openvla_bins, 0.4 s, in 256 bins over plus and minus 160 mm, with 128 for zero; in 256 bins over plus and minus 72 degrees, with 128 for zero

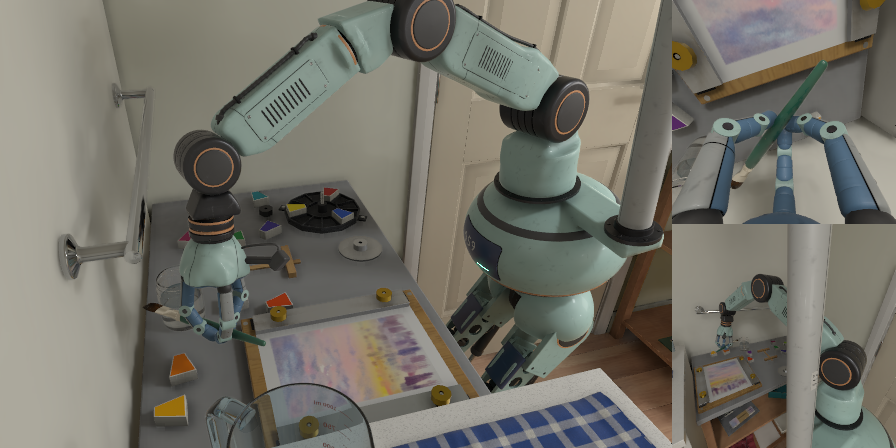R -168 157 740, -1 94 33, -50 28 -82, 7, tips 0 -18 147, 6 5 143, -7 5 143. Base. Camera 1425, 0 -86 -51

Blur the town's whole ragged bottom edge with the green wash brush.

129 124 126 128 128 128 0 128 128 127 129 128 128 127 127 129 128 128 128
